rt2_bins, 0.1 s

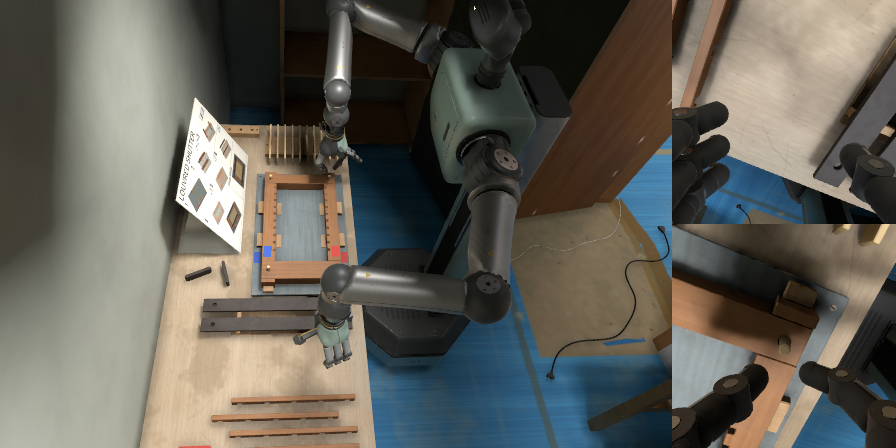R 407 -123 103, 0 -1 -100, -90 -43 0, 19, tips 0 -20 145, 23 101 131, 0 18 146, -23 102 129. L 454 505 135, 0 -1 -100, 36 -93 1, 72, tips 0 46 145, 23 -44 147, 0 -44 146, -23 -44 147. Base. Camera 565 969 1289, -11 -58 -81, -99 7 9

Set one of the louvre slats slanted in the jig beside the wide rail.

0 128 128 128 128 128 128 116 128 113 128 128 121 133 128 141 128 128 119 133 128 128 128 128 128 128 109 128 128 128 128 128 128 128 128 128 128 128 128 128 128 128
